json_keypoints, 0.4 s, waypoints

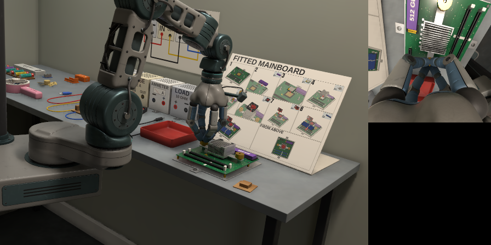R 470 -72 60, -1 0 -100, -97 23 0, 6, tips 0 -12 156, 12 0 157, 0 13 157, -12 0 157. Base. Camera -235 -1089 469, 50 81 -29, 86 -50 9
{"arm": {"points": [470.7, -71.3, 180.4, 482.6, -74.6, 60.3, 457.5, -68.8, 60.4], "thumb": [0.0, -12.0, 156.1], "index": [12.3, 0.0, 156.8], "middle": [0.0, 12.8, 156.9], "ring": [-12.3, 0.0, 156.6]}, "base": [0.0, 0.0, 0.000]}

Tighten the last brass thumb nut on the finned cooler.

{"arm": {"points": [470.1, -71.9, 172.3, 477.4, -78.4, 52.2, 462.5, -65.0, 52.3], "thumb": [0.0, 16.5, 135.6], "index": [-28.7, 0.0, 120.8], "middle": [0.0, -30.3, 119.4], "ring": [29.7, 0.0, 120.1]}}
